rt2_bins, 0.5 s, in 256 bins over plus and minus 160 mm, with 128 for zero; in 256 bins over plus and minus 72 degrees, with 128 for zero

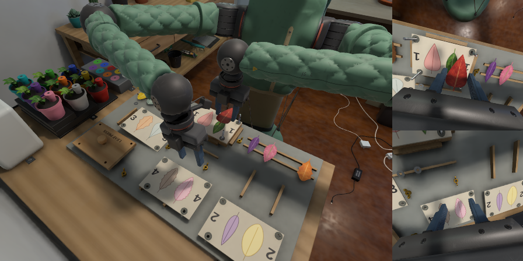R 773 -104 111, 3 20 -98, 18 96 20, 51. L 563 -70 102, -1 1 -100, 19 98 1, 48. Camera 1068 40 598, -60 -26 -75, -40 92 0

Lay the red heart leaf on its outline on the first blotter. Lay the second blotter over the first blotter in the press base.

0 188 194 128 133 127 128 130 119 79 116 128 128 128 146
